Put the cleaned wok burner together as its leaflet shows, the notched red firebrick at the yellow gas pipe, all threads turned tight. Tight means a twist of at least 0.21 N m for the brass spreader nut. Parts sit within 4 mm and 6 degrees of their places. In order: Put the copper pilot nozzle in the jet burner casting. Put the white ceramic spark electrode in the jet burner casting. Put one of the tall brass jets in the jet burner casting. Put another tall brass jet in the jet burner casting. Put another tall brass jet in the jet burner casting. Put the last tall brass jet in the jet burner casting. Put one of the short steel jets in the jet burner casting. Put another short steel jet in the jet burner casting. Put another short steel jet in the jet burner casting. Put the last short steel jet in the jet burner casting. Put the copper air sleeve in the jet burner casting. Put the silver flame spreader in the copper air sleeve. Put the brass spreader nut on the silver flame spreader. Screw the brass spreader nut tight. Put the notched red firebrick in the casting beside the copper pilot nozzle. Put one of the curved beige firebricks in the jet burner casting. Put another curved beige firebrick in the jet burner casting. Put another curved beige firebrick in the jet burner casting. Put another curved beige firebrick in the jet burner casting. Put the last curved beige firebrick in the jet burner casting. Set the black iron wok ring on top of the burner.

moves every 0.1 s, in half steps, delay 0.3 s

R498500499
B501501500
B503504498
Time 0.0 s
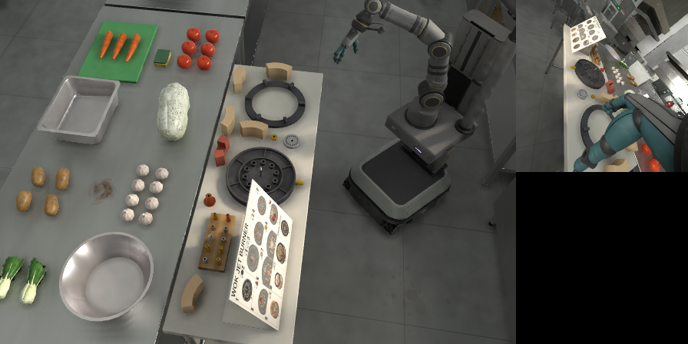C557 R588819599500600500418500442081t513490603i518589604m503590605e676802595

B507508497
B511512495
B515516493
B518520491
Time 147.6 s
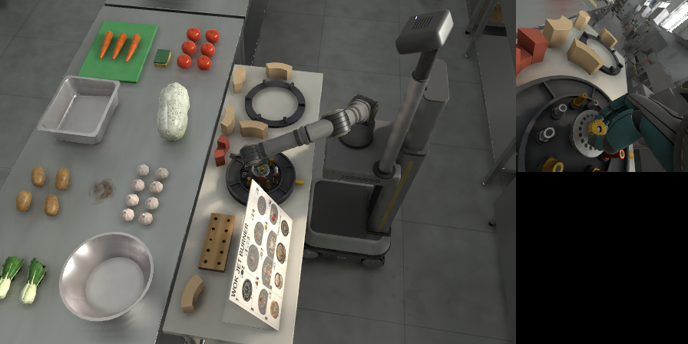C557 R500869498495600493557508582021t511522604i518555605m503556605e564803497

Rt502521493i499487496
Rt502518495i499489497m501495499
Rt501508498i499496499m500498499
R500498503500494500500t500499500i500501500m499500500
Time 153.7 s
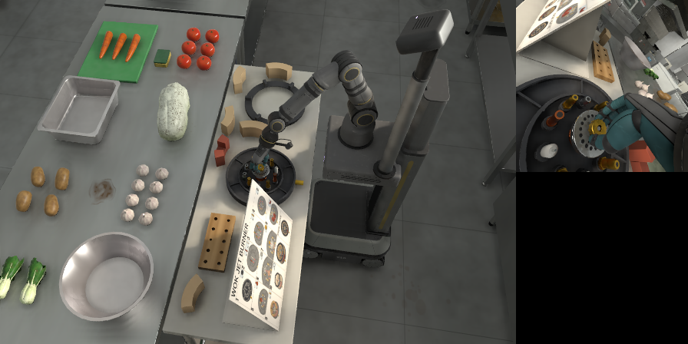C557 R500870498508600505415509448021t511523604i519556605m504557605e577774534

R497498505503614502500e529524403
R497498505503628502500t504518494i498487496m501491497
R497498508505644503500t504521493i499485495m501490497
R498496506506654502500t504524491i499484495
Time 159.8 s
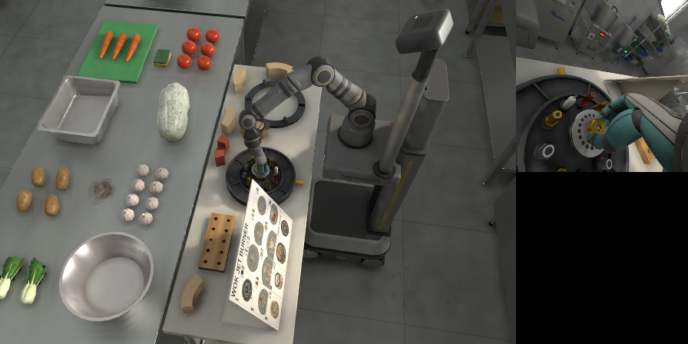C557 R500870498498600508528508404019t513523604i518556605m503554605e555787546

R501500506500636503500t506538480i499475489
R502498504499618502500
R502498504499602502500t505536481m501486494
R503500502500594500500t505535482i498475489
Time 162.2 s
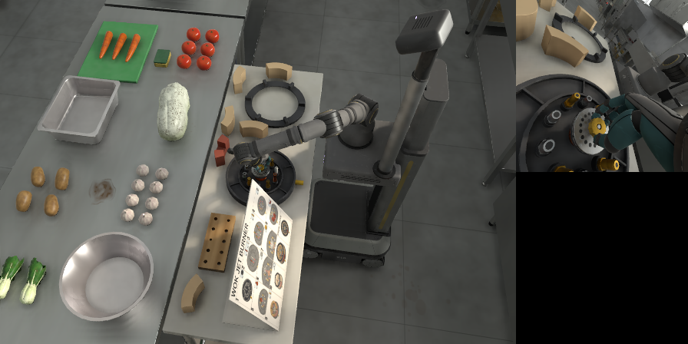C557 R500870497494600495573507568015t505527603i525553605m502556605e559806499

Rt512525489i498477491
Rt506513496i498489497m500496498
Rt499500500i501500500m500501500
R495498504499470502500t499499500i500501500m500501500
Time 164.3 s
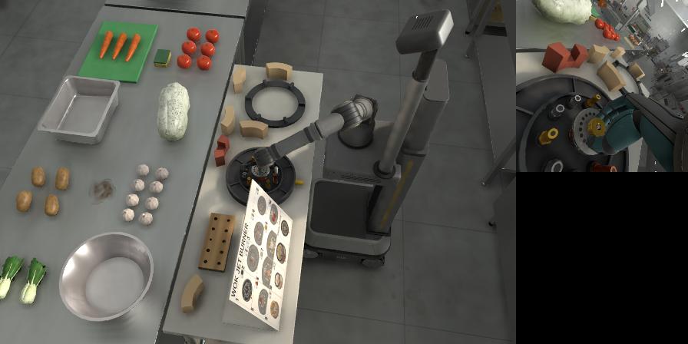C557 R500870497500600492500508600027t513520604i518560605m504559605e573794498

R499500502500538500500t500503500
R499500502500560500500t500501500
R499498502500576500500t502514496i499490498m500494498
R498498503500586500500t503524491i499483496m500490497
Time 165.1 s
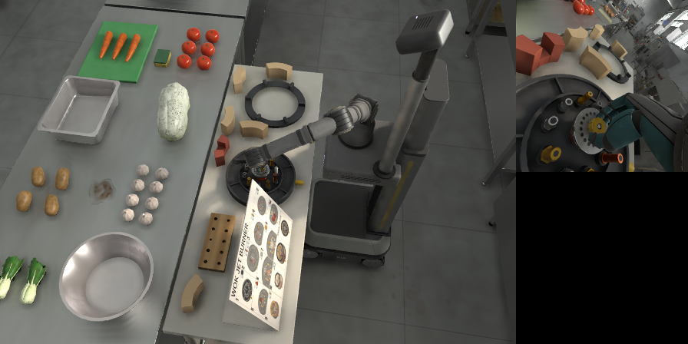C557 R500870497497600493539508592021t512526604i518560605m504559605e566800498

Rt512536480i498476491m501484494
Rt513535480i497476490
R498498503m500487494
Ri496476490
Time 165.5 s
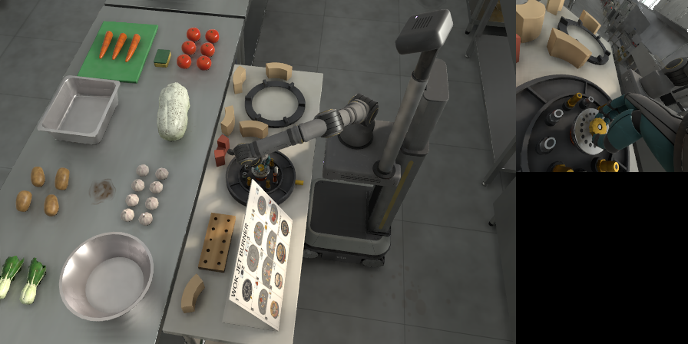C557 R499870497494600495571508570018t507527603i519558605m503558605e559805500

Rm500488495
Rt505518494i502488497m501496499
R493498510500498500500t497499500i497499500m501503502
R493498510500468500500t497498500i497500500m501505502
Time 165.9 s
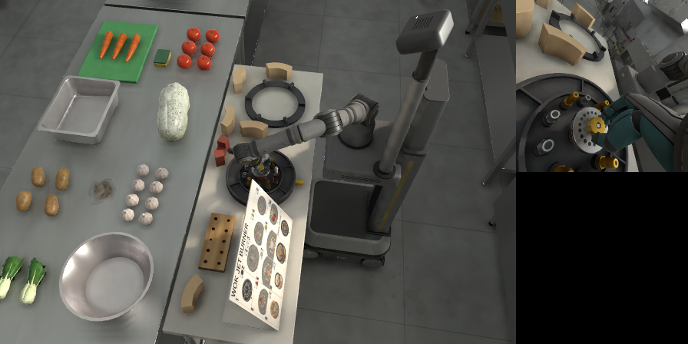C557 R500870497495600495574507567017t510528603i517559605m503554603e559806500

R496500509500424500500t498498500i499501500m500505501e544476480
R499500504499384502500t500498500i499501500m500503500
R500498503500360500500t500497500i499503500m500503500
R504498501500380500500t503491500i500505500m500505499
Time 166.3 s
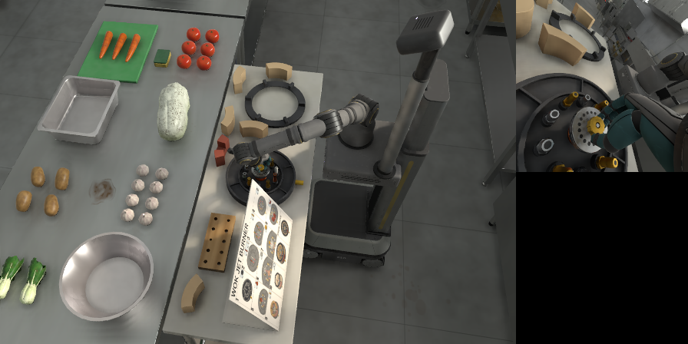C557 R500870497495600495572507569022t507525604i516561605m503557605e559805500

R503498500503420500500t505491500i502505500m500504500
Rt505494501i502502500m500501500
Rt503499500i502499500
R500500503500496500500t501501500i501497500
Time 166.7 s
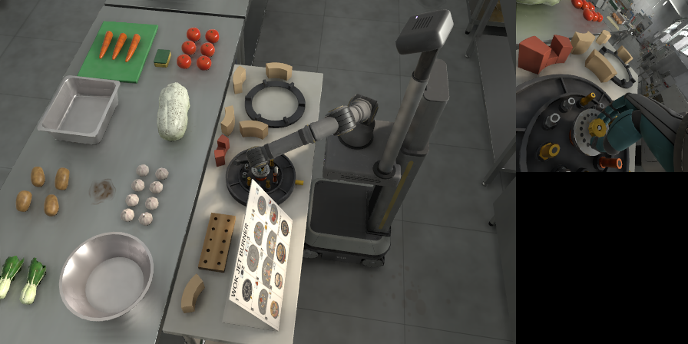C557 R500870497500600492510508599033t509519604i515565605m503563605e572796497

Ri501496500
hold
R499498502t500502500i500498500m500497500
Rt500504500i500496500m500495500
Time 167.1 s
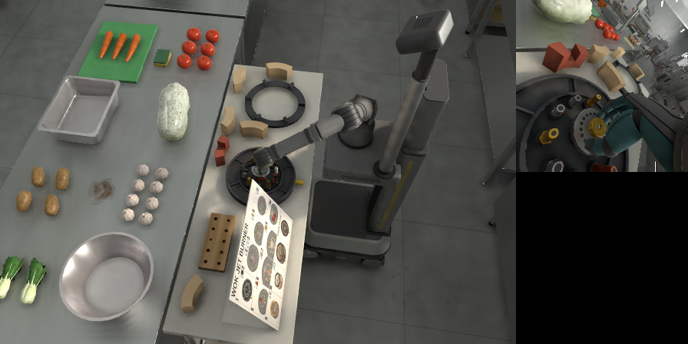C557 R500870497500600493499507600036t512515604i518564605m503563605e573795497

Ri500496500
R499500502500502500500t500503500i500496500m500495500
Rt500503500i500501500m500495500
Rm501500500
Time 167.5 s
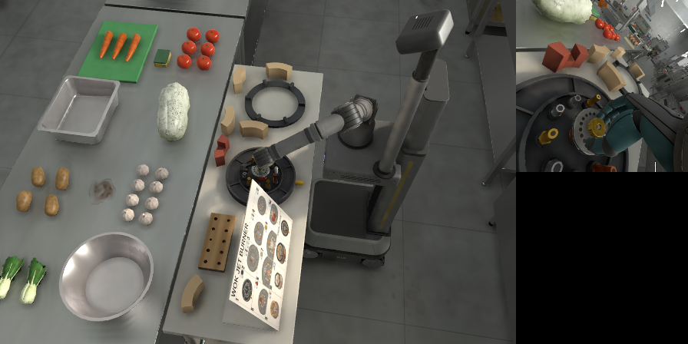C557 R500870497500600492499508600031t512517604i518561605m503560605e573795497

R500500500500506500500t500503501m500501500
R500498500500520500500t500503501
R500498500500538500500t500504500
R497498500499560502500t500505500
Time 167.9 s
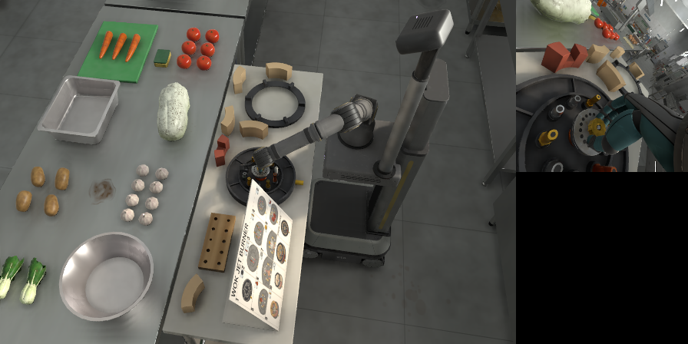C557 R500870497500600493500507600026t513521604i518561605m503557606e573795497

R498500503500576500500
R498500503500586500500t502514496i499491498m501494498
R498500503498586499500t504528488i499481495m501488496
R498500503498580499500t506539477i499473489m501484493
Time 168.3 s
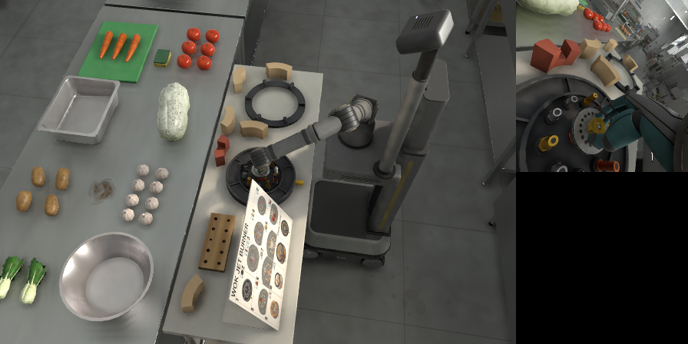C557 R500870497498600493522508597024t512524605i518562605m503560606e568799497

R499500502498568499500m500484493
R500498503500544500500t510538477i499473489m500482493
R502498501500524500500
Rt513538478m501484494
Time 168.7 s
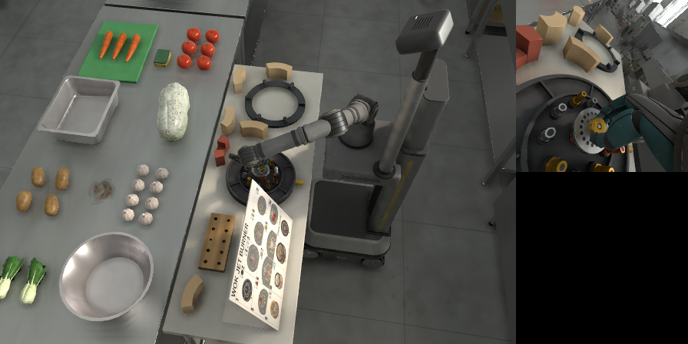C557 R499870497495600494559508580020t509527604i518559605m504559605e562804498

hold
Rt514538477m501486494
Rt514537478i500475490
Rt507520493i500487497m501494498
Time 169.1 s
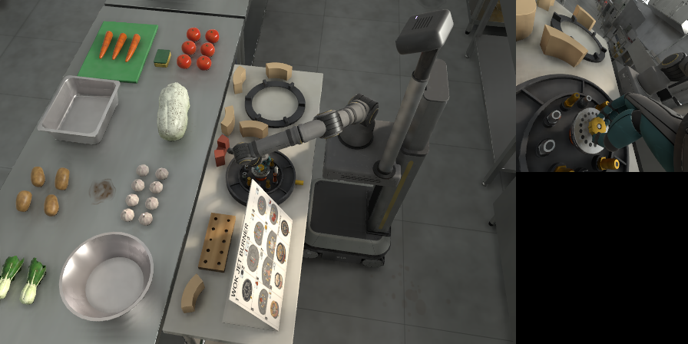C557 R500870497494600495573507568018t507527604i517559605m502556605e559806499

Rt499500500i499500500m500501500
R497498508499474502500t498498500i495502500
R499500504498432499500t499498500i498502500m500502500
R500500503498394499500t500499500i499502500m500502500
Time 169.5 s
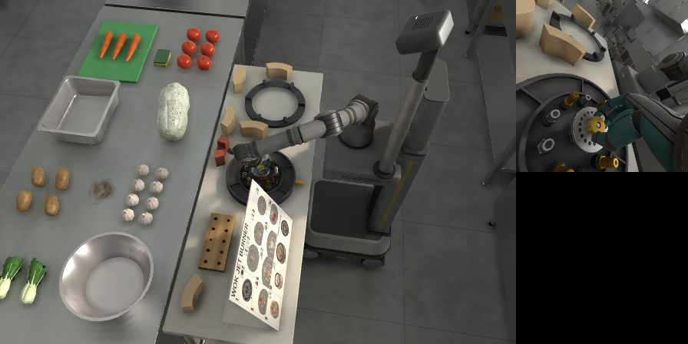C557 R500870497495600495573507567017t508527604i522559605m502555605e559806499

R502498501500372500500t500498500i498503500m500503500
R502498501500364500500t503490500i498507500m501507500
R503498502502360501500t506490500i499506500m501505500
R504498501500386500500t506493500i500503500m501502500
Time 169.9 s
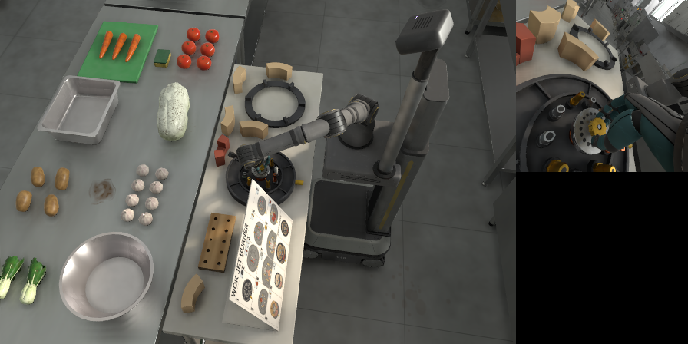C557 R500870497496600493553508585024t506524604i519561605m502559605e563803498

R503500500500426500500t503499500i500499500m501499500
Rt501501500i500497500
R500500500i500496500
hold
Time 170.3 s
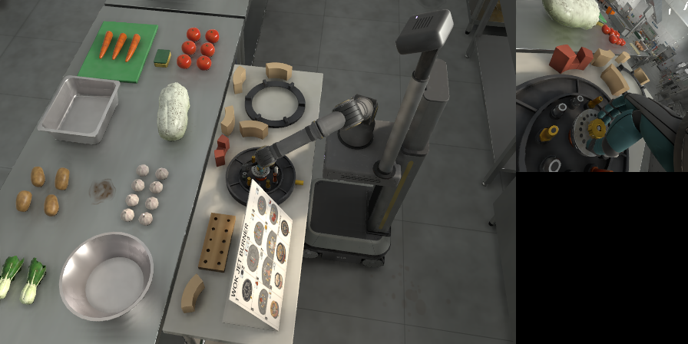C557 R500870498502600492478508597039t512514604i517567605m503564605e577790500

hold
Rt501503500i500498500m500497500
Rt501505500i500496500m500495500
R499498502500502500500
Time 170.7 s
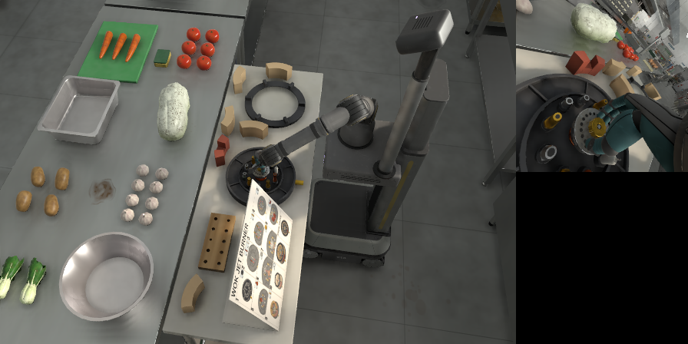C557 R500870497503600492469508595035t512515604i517563605m503563605e578789501

Rt500504500i500496500m500495500
Rt500504500i500501500m501500500
R500500503500506500500m500501500
R500500500500526500500t500504500
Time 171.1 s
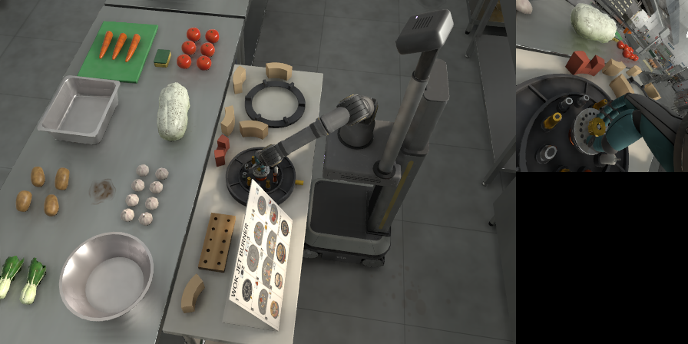C557 R500870497503600492469508595027t513520604i517560605m503559605e578789501

R499500502500550500500t500504500
R497500500500580500500t500504500
R498500503500602500500t501513496i500490498m500494498
R498500503500616500500t503528487i500480494m501489496
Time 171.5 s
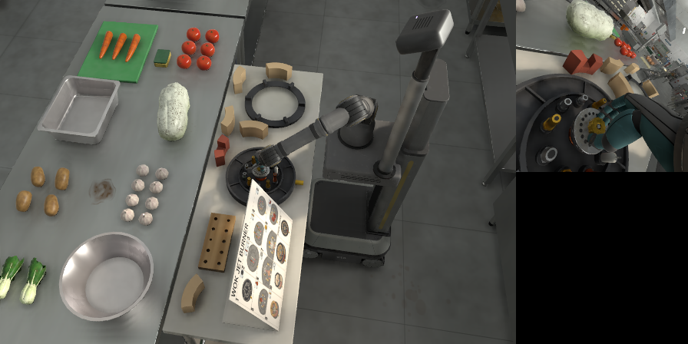C557 R500870497502600492476508597025t513523604i518562605m503560605e577790500

R498500503500620500500t506538478i499473490m501484494
R498498503501612498500m501486495
R498498503501598498500t512537479i498474490m500485495
R498498503498566499500t515536479i500473489
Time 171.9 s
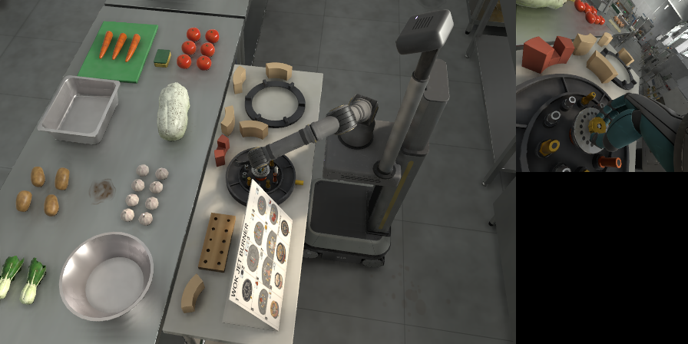C557 R500870497497600493537508593019t507527603i519559605m504558605e567800497

R494498505t517534480i502472489
Rt512530482m501492497
R484498513499504502500t511521487i496473489m501493498
hold
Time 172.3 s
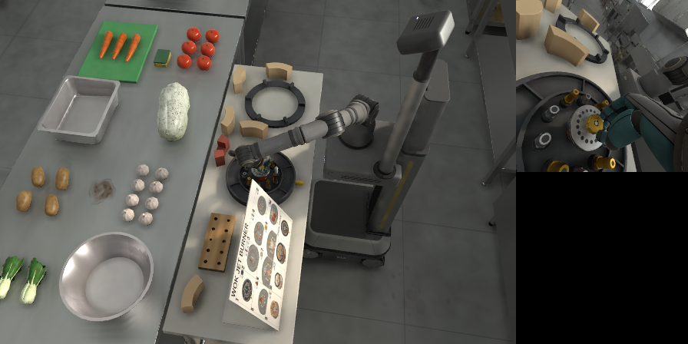C557 R501870496495600495571507570003t505537600i519558605m503547601e560805499

Rt512519488i497473488m500489496
Ri498472488m500487495
R485500507t512515491i499476490m500491496
Rt508495503i500492498m500503500
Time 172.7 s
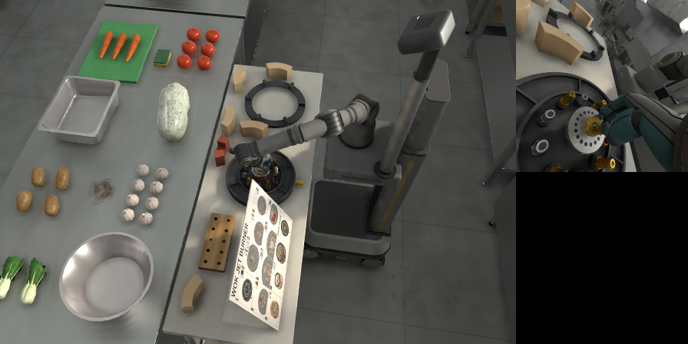C557 R501870497496600495574507567000t504547597i517555605m504550604e559806500

Rt506468508i499511500m500516501
R485500507500496503500t506459508i500518500m500520501
Rt508454507i500519500m500518501
R492510504499496502500t509459502i500511500m500510500
R499500502499496502500t507485499i500502500
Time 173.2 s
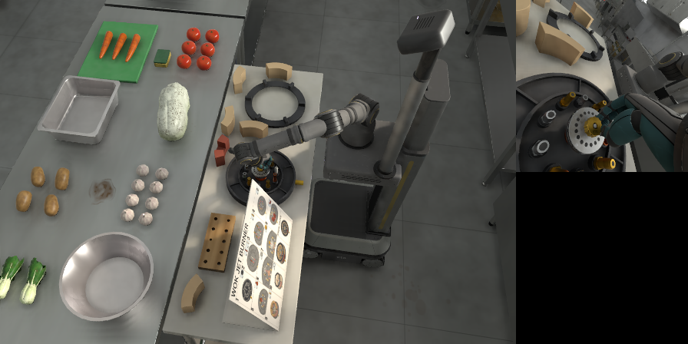C557 R501869497495600495574507567007t503540598i518560605m504559605e559806500

R500492503t503501500i500499500
R499482502500500500500t501508501
R499468502500502500500
R490456507500490500500
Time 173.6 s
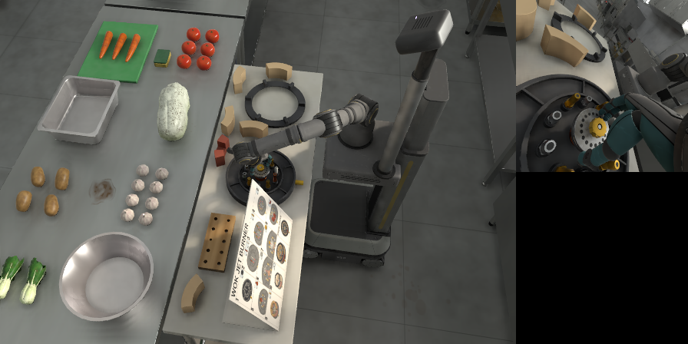C557 R499870497495600495573508568063t513498604i518574605m504573605e559806500

R475446521501464498500e502492504
R456454535501434498500
R442476544504410498500
R431498552504398498500
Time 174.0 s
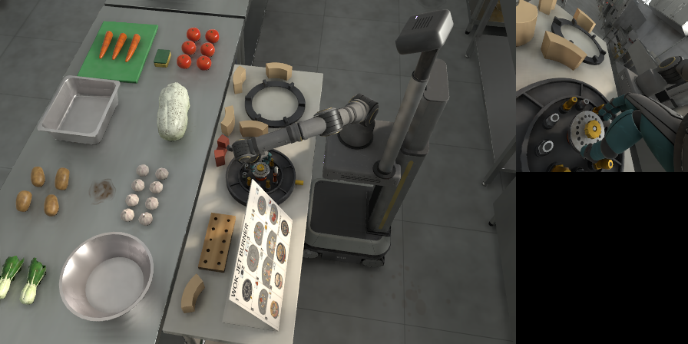C557 R499865498495600494571508570056t513505605i518574605m504573605e559804500

R427514554504390498500
R425520557504388501500
R425522557504386501500
R426522556503386502500
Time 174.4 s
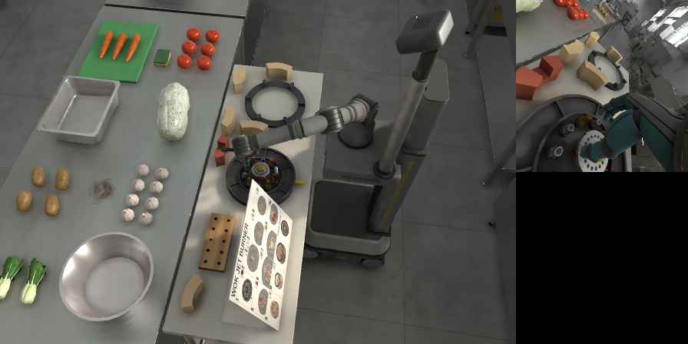C557 R490861504498600494532506595056t513505605i518574605m504573605e560803501

R426522556503386502500
R426522556504386505500
R426520556504386505500
R427522554504384505500
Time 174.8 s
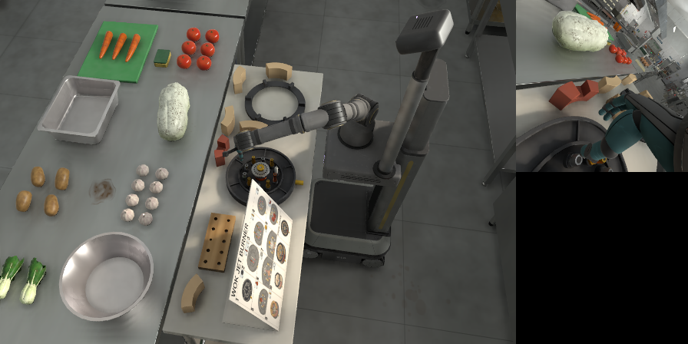C557 R477865514503600496464505593056t513505605i518574605m504573605e562796504

R427524554502384504500
R434526551501396506500
R447532543498418506500
R464532531498444506500
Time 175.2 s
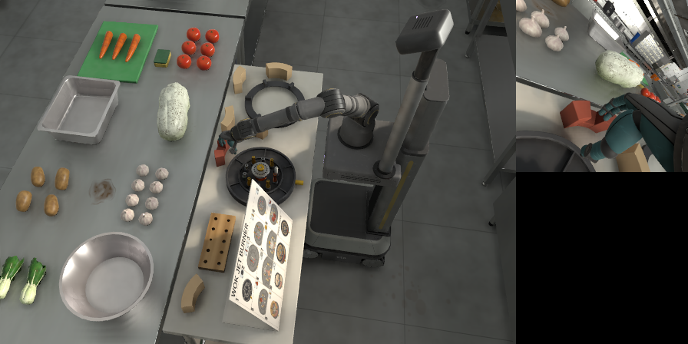C557 R466868522503600499421503561056t513505605i518574605m504573605e561792511

R478526517
R490516507498486503500
hold
hold
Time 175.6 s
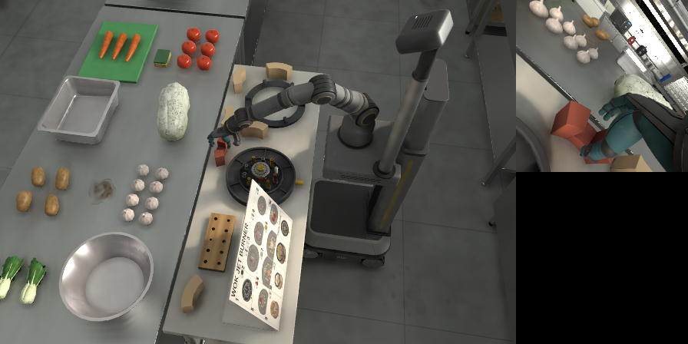C557 R458874528501600501402501520056t513505605i518574605m504573605e553791527

hold
hold
R500530500t500504500i500496500m500495500
R500558500
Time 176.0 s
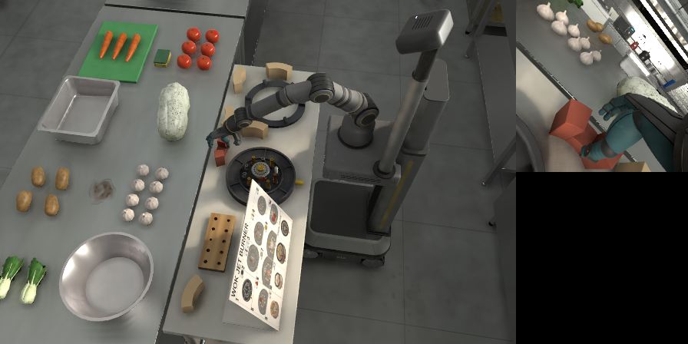C557 R457875529500600500402500518056t513505605i518574605m504573605e553791528

R500568500500498500500t500504500i500495500m500495500
R500554500t500504500i500495500m500495500
R500532500t500504500i500495500m500495500
Rt500504500i500495500m500495500
Rt500504500i500495500m500495500
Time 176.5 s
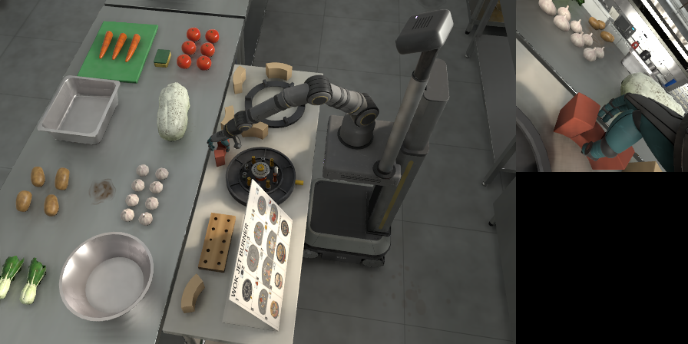C557 R457882528500600500402500517048t513509605i518570605m504568606e551794528

Rt500504500i500495500m500494500
Rt500504500i500494500m500494500
Rt500501500i500499500m500499500
Rt500510498i500494498m500497498
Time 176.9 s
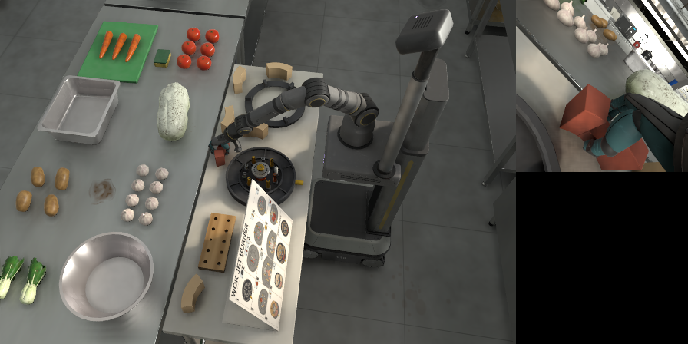C557 R457886528500600500401500517036t513513605i518563606m504562606e549796527

Rt501520495i499488497m500494497
R500496503t502527492i499483495m500490496
R500488503t502525493
R499474502t502525493i499483495m500489497
R500456500
R507426497500492500500
R517400493500478500500
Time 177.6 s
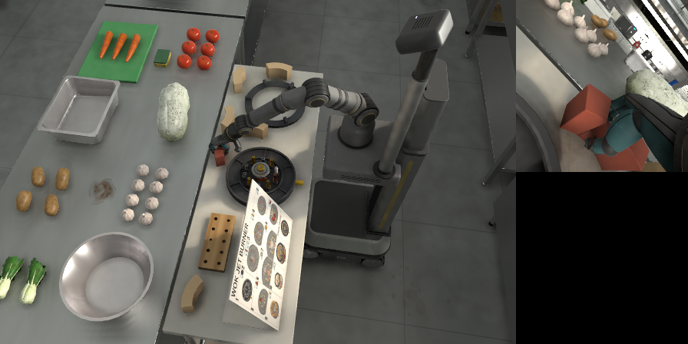C557 R457886528500600500401500517032t513516604i518560605m503560605e549795527

R538388485500454500500
R556392476498430499500
R572414468500410500500
R580434463500396500500
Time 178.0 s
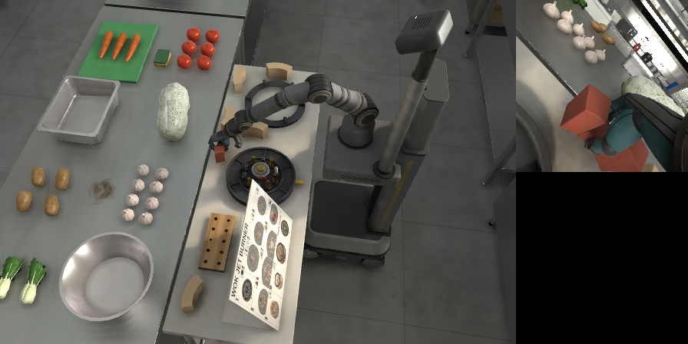C557 R458877528500600500401500513032t513516604i517560605m503560605e553791530

R585456460499390502500
R586468458499386502500
R587480456497386500500
R587486456497384500500
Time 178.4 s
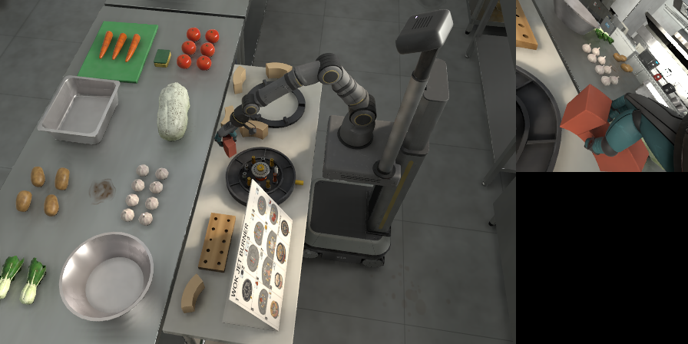C557 R468863523501600501404501471032t513515604i517560605m503560605e562782545

R587490456497386500500
R589490458496386499500
R589492458497386498500e479522519
R589492458498386499500
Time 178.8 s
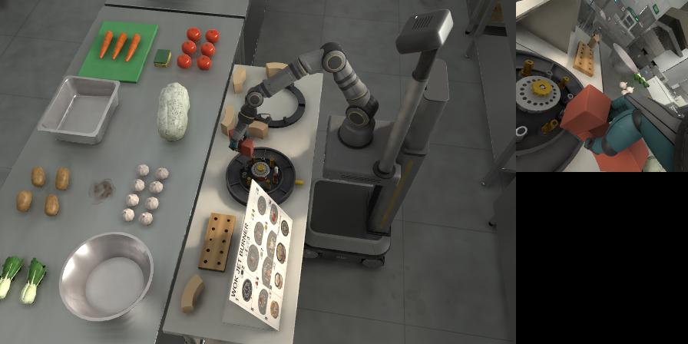C557 R482860516500600501438501421032t513515604i517560605m503560605e565782557

R589494458498386499500
R589494458498386499500
R589494458500386497500
R589494458500386497500t501526492m501491497
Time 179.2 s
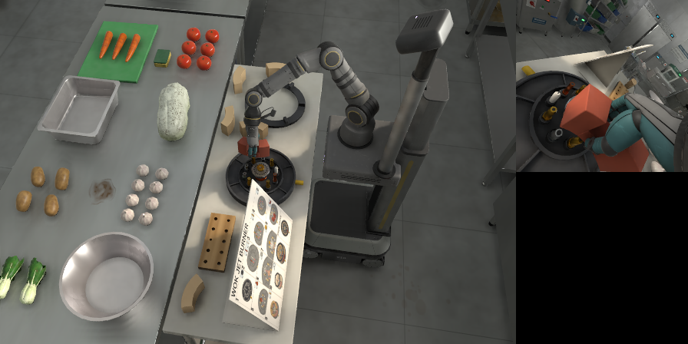C557 R496859510500600501496501400032t513515604i517560605m503560605e562785562

R589498458500386497500
R588508459500388497500
R585528460500390497500
R580550463500400500500
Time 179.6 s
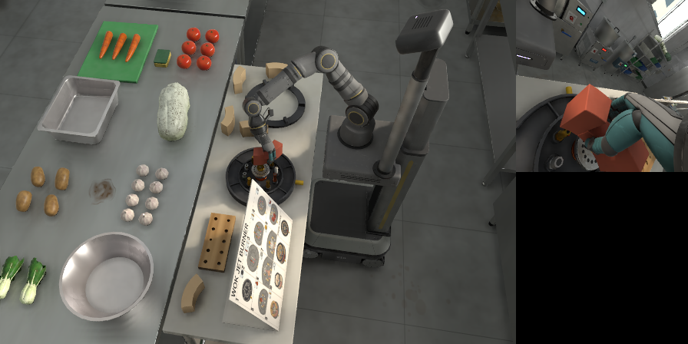C557 R511859502499600500561500421032t513516604i517560605m503560605e556789559

R561568472500422500500
R543572481500448500500
R523560492500472500500
R511542495
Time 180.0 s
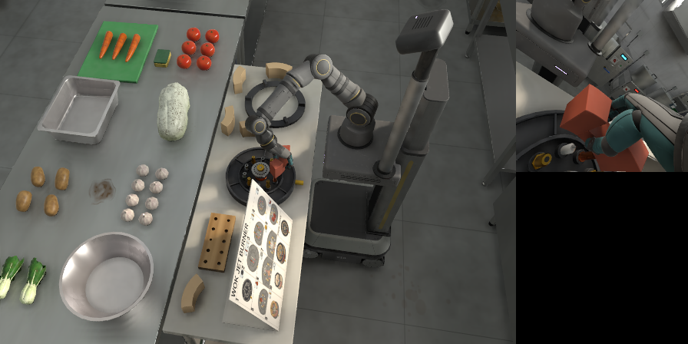C557 R523863496500600500592500462032t513516604i517560605m504560605e552792554

hold
R502508501
hold
hold
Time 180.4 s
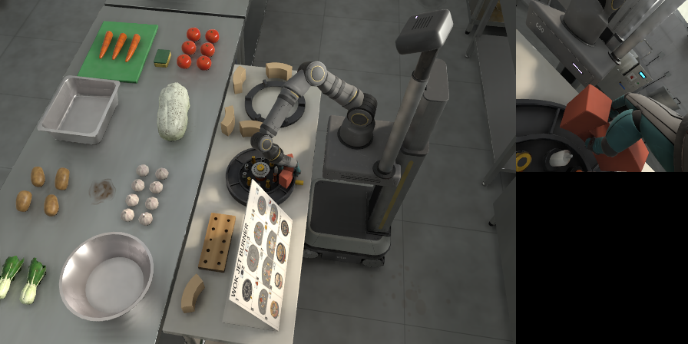C557 R528873494500600500599500484032t513516604i517560605m504560605e547796551

hold
R500498503497496500500
R502500504496494499500
hold
R502502504
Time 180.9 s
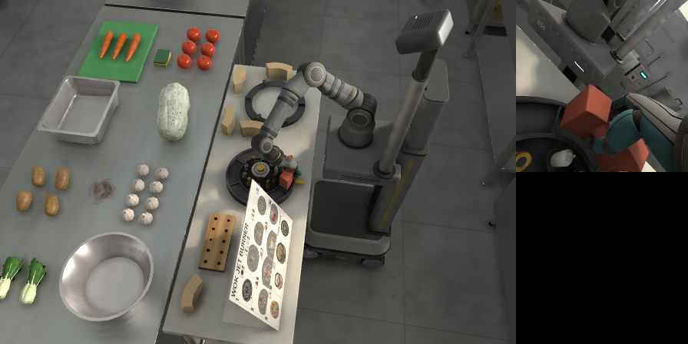C557 R528875494500600500599500484032t513516604i517560605m504560605e547797551

R500506503
R500512503
R502516501
R502520501
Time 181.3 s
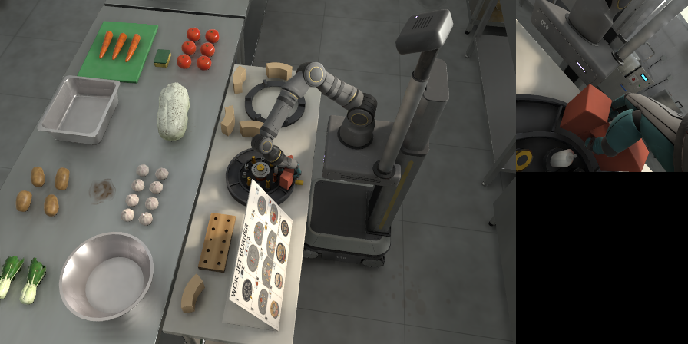C557 R529876494500600498599500487032t513516604i517560605m504560605e547797551

R502520501
R499518502
R499510502
hold
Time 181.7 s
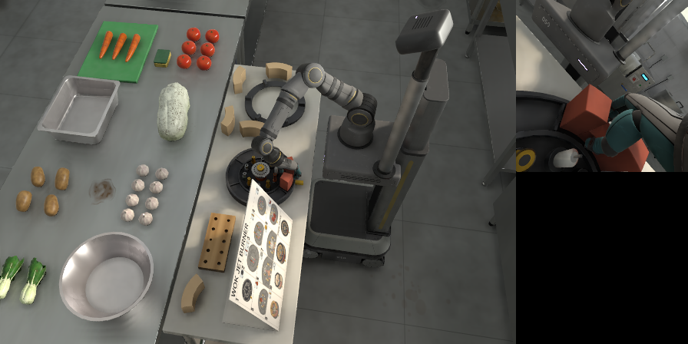C557 R529879494500600498599499487032t513516604i517560605m504560605e546799551

hold
R499504502t500520495i500488497m500493498
Rt500507499i500496499m500497499
Rt500499500i500501500m500501500
